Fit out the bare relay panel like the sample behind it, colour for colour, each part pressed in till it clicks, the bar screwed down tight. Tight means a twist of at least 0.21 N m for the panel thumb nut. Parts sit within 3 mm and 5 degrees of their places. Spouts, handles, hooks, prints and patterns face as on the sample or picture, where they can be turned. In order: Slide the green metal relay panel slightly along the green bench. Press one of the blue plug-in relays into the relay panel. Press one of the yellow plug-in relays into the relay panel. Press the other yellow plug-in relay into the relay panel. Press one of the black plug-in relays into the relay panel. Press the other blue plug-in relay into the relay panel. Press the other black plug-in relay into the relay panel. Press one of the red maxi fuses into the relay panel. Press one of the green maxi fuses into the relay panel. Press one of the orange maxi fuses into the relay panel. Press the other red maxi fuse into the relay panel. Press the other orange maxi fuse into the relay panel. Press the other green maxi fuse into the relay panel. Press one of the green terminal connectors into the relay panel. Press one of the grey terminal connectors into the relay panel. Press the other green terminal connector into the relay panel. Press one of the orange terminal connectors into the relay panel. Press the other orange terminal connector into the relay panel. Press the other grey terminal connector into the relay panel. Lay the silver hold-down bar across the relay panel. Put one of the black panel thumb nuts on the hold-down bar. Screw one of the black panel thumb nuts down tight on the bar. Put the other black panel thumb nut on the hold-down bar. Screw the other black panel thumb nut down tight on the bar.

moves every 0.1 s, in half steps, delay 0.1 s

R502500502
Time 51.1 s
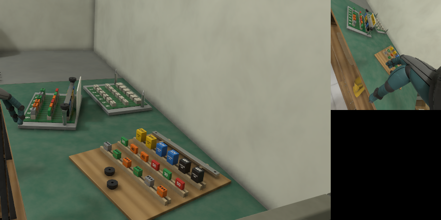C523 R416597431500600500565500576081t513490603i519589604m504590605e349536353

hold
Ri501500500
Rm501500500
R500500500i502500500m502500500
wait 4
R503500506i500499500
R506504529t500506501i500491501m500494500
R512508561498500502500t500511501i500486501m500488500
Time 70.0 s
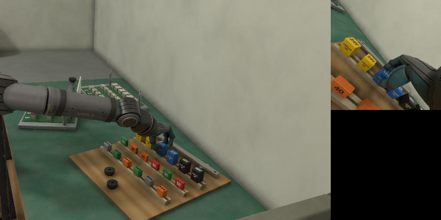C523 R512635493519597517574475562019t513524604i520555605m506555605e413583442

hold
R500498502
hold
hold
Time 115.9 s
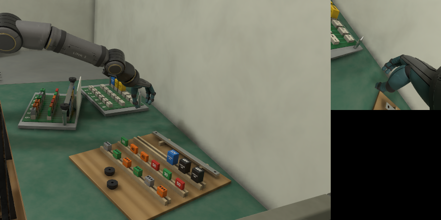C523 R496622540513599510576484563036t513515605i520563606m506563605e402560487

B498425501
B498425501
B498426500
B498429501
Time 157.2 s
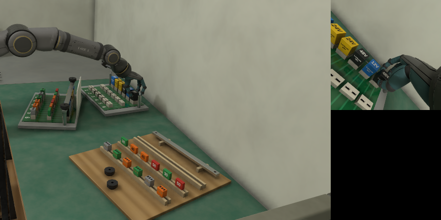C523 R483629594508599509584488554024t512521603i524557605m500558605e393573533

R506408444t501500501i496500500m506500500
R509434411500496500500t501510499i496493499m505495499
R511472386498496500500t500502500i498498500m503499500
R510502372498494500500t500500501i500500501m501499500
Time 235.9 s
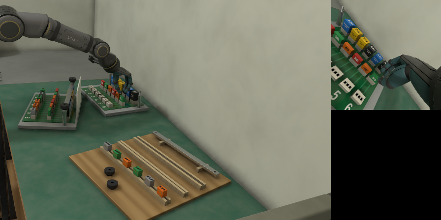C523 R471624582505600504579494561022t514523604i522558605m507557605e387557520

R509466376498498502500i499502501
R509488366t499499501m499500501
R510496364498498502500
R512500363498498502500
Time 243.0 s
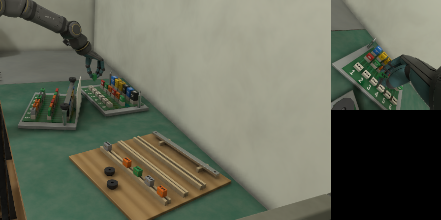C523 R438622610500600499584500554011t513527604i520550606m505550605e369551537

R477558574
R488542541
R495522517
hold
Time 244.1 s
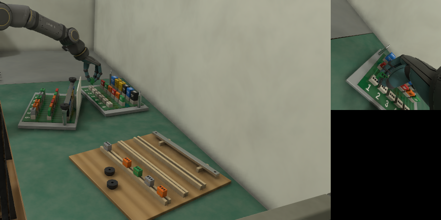C523 R435630620500600500584500554011t513527604i520550606m505550605e369558544

R502498498
hold
Ri498493498
R500500500500502500500
R496506501498506498500
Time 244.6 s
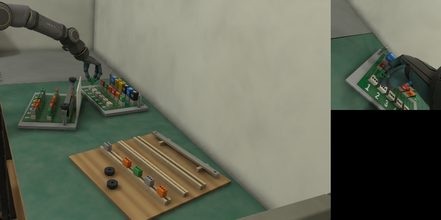C523 R435630620500600500584500554011t513527604i520550606m505550605e369558544

R494514503498508498500
R494520503498508498500
R496520503
hold
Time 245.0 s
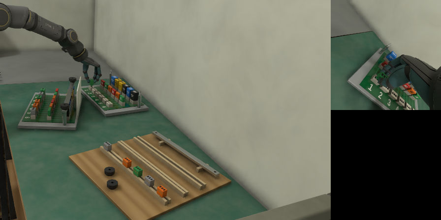C523 R434633621501600499587500550011t513527604i519550606m505550605e368560546

R500506498
hold
hold
R500508498t502519493i499489496m500492496
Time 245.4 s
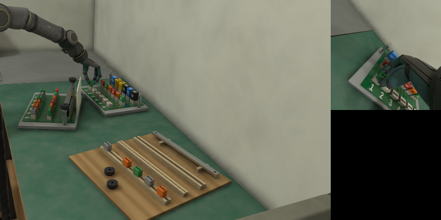C523 R434633621501600499587499550011t512527604i519550606m505550605e368560546

R500512498t504529486i498484493m499487493
R500518498t504532484i497483492m499486493
R500524498i496483492m499485493
R500528498
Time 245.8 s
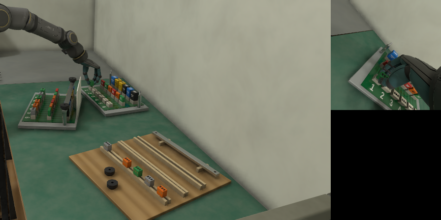C523 R434634621501600500587499550009t512528604i518549605m507550605e368561547

R501532496t505531484
Rm496486494
R501524496
Rm497485493
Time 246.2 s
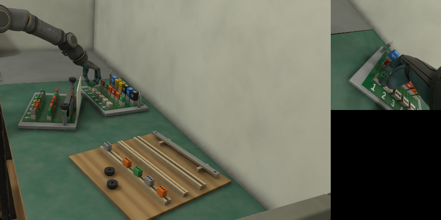C523 R434636621502600500587499550009t511528604i517549605m506550605e368561547

hold
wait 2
R500514498
R500506498
R500498498
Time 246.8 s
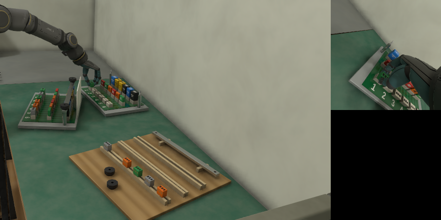C523 R434636621501600500587499550009t511528604i517549605m508550605e368561547

R499494496t504524490i500486495m497488495
Rt501509498i500495499m499496499
R500498498t500499500i499500500m500500499
R500498498t500499500i499501499m500501499
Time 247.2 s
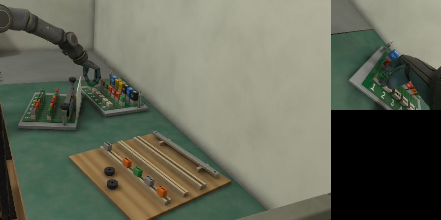C523 R434635620501600499587500550010t512528604i519550606m508551606e368561547

R500492498t500498499i499501499m500501499
R501468494t500498499i499502499m501501499
R504438487t500495500i499505500m501505500
R510414466500498500500t501493501i500508500m500507500
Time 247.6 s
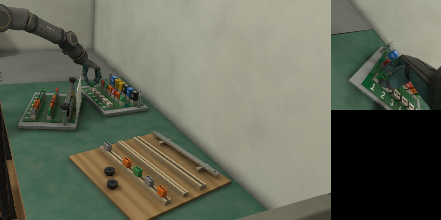C523 R434633620501600499587500550015t511525603i518552605m508554605e367559545

R517404440i501507500m499506500
R524408414500496500500i502505500
R529418399m499501500
R532430390500496502500m499500500
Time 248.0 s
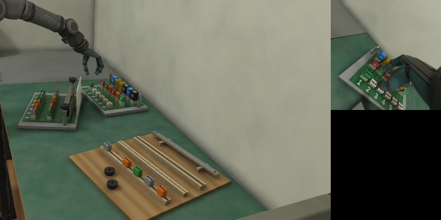C523 R437617610501600499586499551028t512519605i519560605m507560605e367547535

R533442386500496502500m498500500
R534462379500494502500
R535484375
R536502371500496500500
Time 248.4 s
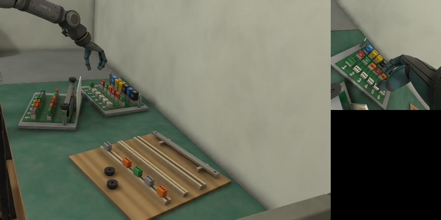C523 R442608591501600500584500553029t512519605i520560605m506560605e366538522

R536512371498496500500
R537518373498494500500
R537520373500494502500
R539522372500494502500
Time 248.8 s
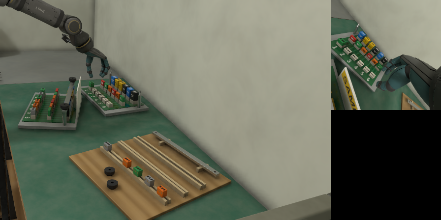C523 R449610569501600499583500556029t512519605i520560605m505560605e367535511

R538520370500494500500
R537522373500494500500
R537522373500494500500
R537522373500494500500
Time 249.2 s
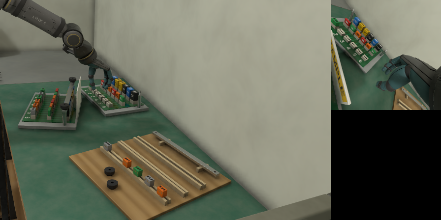C523 R455614547501600500581500559029t512519605i520560605m505560605e370535500

R536522371500494500500
R536520371
R537522373500496502500
R537522373500496502500
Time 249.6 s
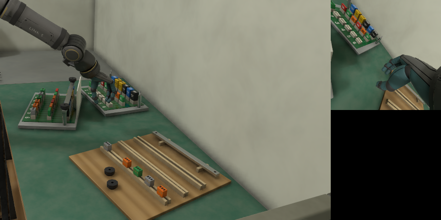C523 R461618525501600500579500561029t512519605i520560605m505560605e374538489

R537524375500496500500
R535532375500496500500
R533542384500496500500
R525556408
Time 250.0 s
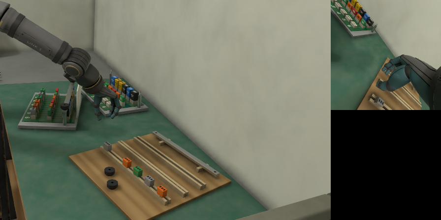C523 R467622504500600500578500563029t512519605i520560605m505560605e378545479

R519562437
R510548468
hold
hold
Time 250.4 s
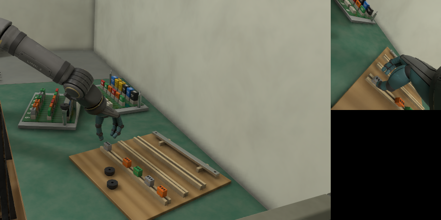C523 R470632493500600500577500564029t512519605i520560605m505560605e382551474

hold
hold
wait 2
R499500504
hold
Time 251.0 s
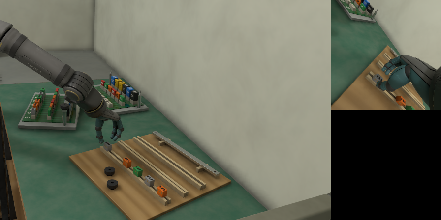C523 R470632493500600500577500564029t512519605i520560605m505560605e382551474

hold
hold
hold
R500512500500498500500
R502522500
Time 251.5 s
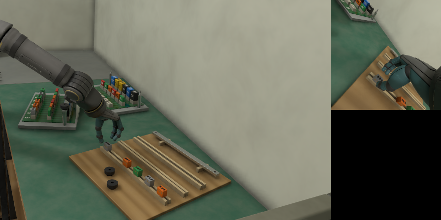C523 R470632494500600500577500564029t512519605i520560605m505560605e382551474

R502528498
R502526500
hold
R500508500
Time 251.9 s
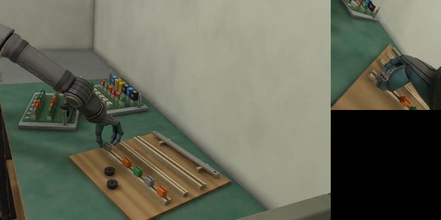C523 R471637493500600500576500564029t512519605i520560605m505560605e383553473

hold
R500500500t500503500i500498500m500498500
Rt500506500i500496500m500495500
Ri500496500
Rt500505500i500496500m500495500
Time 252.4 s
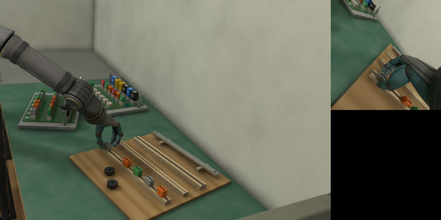C523 R471637493500600500576500564023t512522605i520558605m505557605e383553473

Rt500504500i500495500m500495500
Rt500504500m500495500
Rt500505500i500495500m500495500
Rt500501500i500495500m500497500
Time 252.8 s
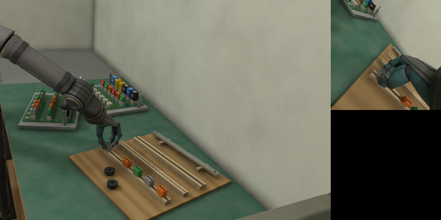C523 R471637493500600500576500564013t513526605i520553605m505552605e383553473

Rt500502500i500499500m500499500
Rt501507498i500499499m500498499
Rt501512497i499498499m500496498
Rt501513495i499496498m500495497
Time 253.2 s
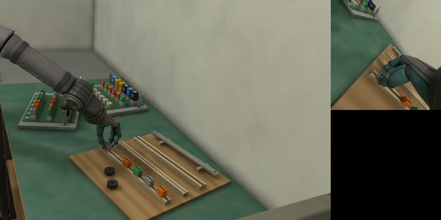C523 R471637493500600500576500564012t513527605i520552605m506551606e383553473

Rt501511496i499495498
Rt501511496i499493498m499493497
Rt501511497
Ri499494499
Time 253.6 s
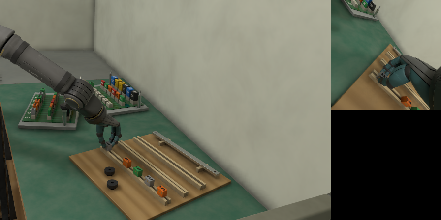C523 R471637493500600500576500564011t513528604i520552605m506551605e383553473

hold
hold
R499470504
R496440513
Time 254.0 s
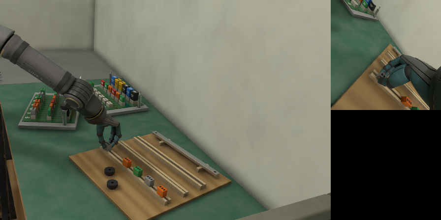C523 R471637493500600500576500565011t513528605i520551606m505551605e383553473

R491414538500502500500
R482412567
R476428596500504500500
R469448616
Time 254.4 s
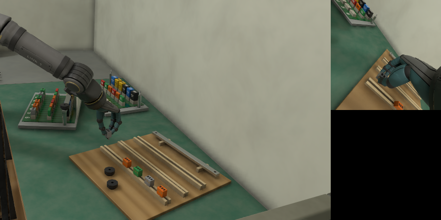C523 R469624501500600500577500564011t513528605i520551606m505551605e378544480

R468468628500504500500
R466476631
R466480633500504500500
R466480631500504500500
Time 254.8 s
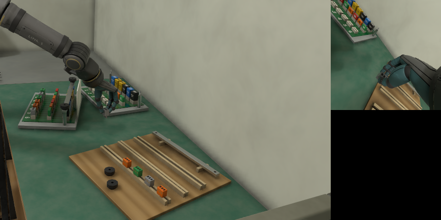C523 R463618522500600500578500562011t513528605i520551606m505551605e374538490

R466482631500504500500
R466480631500504500500
R466480631500504500500
R468480630500504500500
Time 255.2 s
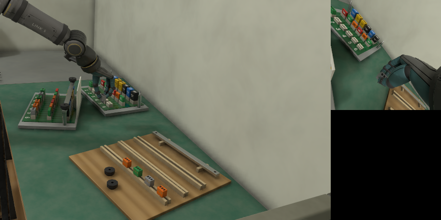C523 R457614544500600500580500560011t513528605i520551606m505551605e371536501

R468482630502504500500t500512496m500495498
R466486631502506500500
R466488631
R466492631500504500500
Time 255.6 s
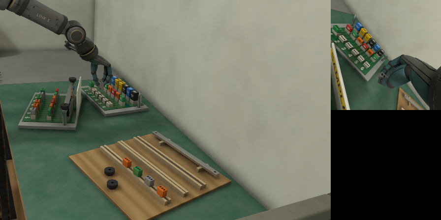C523 R451612567500600500581500558011t512528604i520551606m505551605e369537512

R466496633500504500500
R466500633500504500500
R466506631500504500500
R466516629500504500500
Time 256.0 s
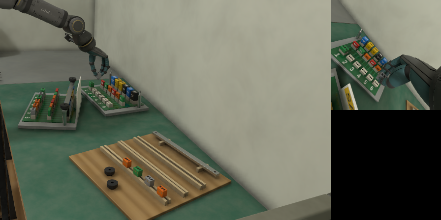C523 R445611589500600500583500556010t512528604i520551606m505551605e369541525

R469540616
R474564599502504500500
R484582566
R491584536
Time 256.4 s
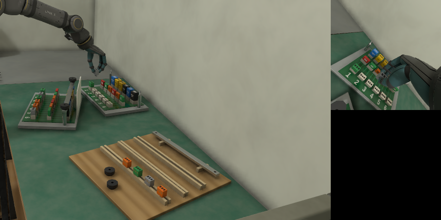C523 R440618609500600500584500554010t512528604i520551606m505551605e369551538

R496560513
hold
hold
R502500498
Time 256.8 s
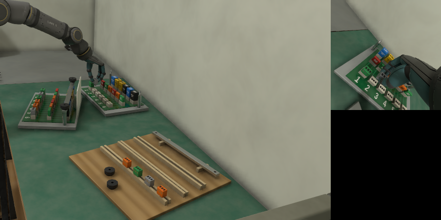C523 R439628612500600500584500554010t512528604i520551606m505551605e370554540

hold
R502502498
R500514498504500497500
R500526498505500495500
R500532498505500495500
